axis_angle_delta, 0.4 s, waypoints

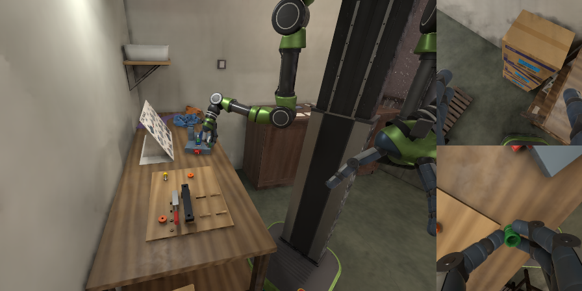R 240 -505 124, 1 1 -100, -99 -15 -1, 7, tips 0 -12 145, 12 12 146, -12 13 147. L 502 240 382, 64 0 -77, 0 -100 0, 126, tips 0 75 145, 12 -74 147, -12 -74 147. Base. Camera 889 239 618, -62 -64 -45, -73 69 2

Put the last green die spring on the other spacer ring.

right position: -9.3 -14.8 2.1; rotation: -0.01 0.04 -1.00 20.2; gripper: 0.0; thumb: 0.0 0.8 -0.3; index: 0.0 -0.7 -0.2; middle: 0.0 -0.8 -0.3
left position: 0.0 0.0 0.0
base: 0.0 0.0 0.0
